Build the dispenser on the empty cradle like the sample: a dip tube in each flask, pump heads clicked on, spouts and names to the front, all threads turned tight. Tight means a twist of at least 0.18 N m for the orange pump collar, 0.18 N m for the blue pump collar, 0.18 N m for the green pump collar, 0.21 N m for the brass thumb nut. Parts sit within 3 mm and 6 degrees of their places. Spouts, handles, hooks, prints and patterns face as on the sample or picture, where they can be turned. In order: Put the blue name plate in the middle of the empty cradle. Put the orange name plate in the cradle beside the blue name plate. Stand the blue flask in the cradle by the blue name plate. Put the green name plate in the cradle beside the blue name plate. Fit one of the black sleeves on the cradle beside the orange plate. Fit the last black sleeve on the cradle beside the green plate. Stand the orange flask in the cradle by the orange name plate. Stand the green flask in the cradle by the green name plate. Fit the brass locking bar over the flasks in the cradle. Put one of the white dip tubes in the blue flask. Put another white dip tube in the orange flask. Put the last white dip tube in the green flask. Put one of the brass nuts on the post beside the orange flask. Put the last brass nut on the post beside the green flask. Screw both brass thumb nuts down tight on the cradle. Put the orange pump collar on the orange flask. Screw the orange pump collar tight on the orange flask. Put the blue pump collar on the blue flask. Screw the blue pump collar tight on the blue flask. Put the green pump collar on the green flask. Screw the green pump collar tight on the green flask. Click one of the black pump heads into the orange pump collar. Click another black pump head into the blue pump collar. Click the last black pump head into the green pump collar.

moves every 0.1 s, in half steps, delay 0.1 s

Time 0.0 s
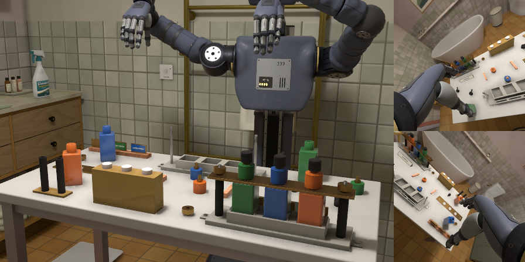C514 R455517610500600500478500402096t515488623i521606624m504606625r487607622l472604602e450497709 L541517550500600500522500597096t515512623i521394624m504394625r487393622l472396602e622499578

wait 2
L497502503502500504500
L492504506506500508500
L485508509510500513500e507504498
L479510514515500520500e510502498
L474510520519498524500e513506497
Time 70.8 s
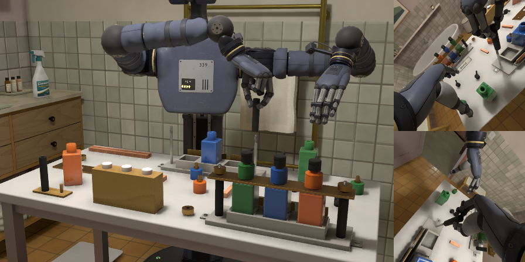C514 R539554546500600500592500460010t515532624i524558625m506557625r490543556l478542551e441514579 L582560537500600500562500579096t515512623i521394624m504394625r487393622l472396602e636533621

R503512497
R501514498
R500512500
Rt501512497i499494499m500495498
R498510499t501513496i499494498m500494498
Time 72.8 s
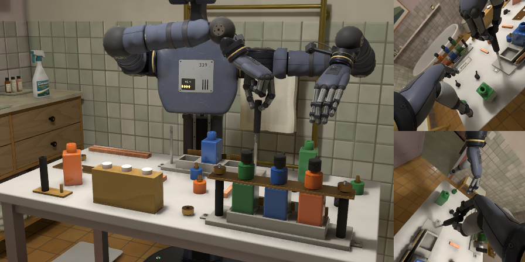C514 R540555545500600500592500460010t516532624i524559625m507556625r490543556l478542551e442515579 L582560537500600500562500579096t515512623i521394624m504394625r487393622l472396602e636533621

R498512499
R500510500
R499510502
Rt500511497
R498510499t500512496i499494498m499495497
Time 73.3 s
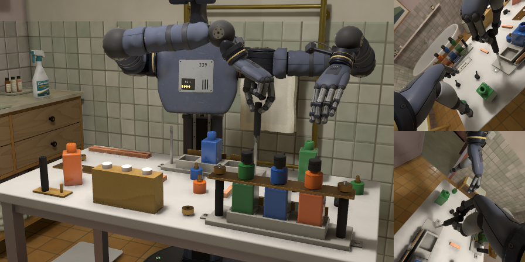C514 R540556545500600499592500460010t516532624i524558625m506556625r490543556l478542551e442516578 L582560537500600500562500579096t515512623i521394624m504394625r487393622l472396602e636533621

Rt500514496i499493498m499494497
Rt500513496
hold
R499502502
R499494502
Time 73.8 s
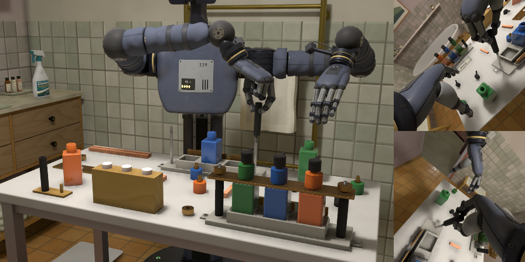C514 R540556545500600499592500460009t515533624i524558625m506556625r490543556l478542551e442516578 L582560537500600500562500579096t515512623i521394624m504394625r487393622l472396602e636533621

R498490499e500488503
R498486499t500508498i498495499m500496499
R499490502
Ri499495498m500495498
R500498500i499495498
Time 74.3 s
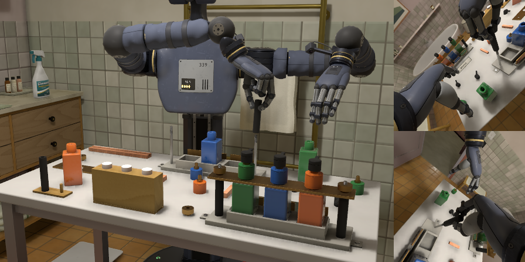C514 R540554545500600500592500460010t515532624i523559626m506557626r490543556l478542551e442514579 L582560537500600500562500579096t515512623i521394624m504394625r487393622l472396602e636533621

hold
hold
hold
R501508498
R501514498
R501516498
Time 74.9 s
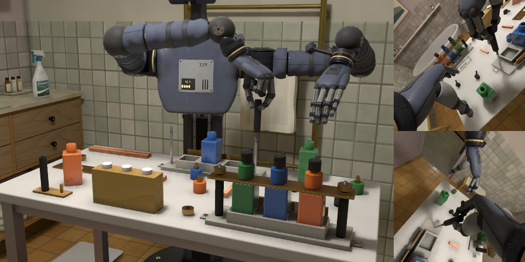C514 R540554544500600500592500460010t515532624i523558625m506556625r490543556l478542551e442514579 L582560537500600500562500579096t515512623i521394624m504394625r487393622l472396602e636533621

R500514500
R499510502
R499510502t500511497i499495498
Rt500512496i499494498
Rt500513496m500495498
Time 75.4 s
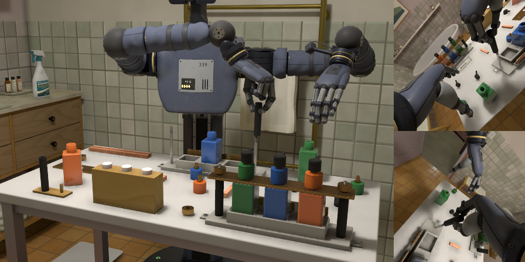C514 R540556544500600499592500460010t515532624i523558625m506556625r490543556l478542551e442515578 L582560537500600500562500579096t515512623i521394624m504394625r487393622l472396602e636533621

R500508500
R499502502
R499496502i499493497
R499490502
R499486502t500510497i499494498
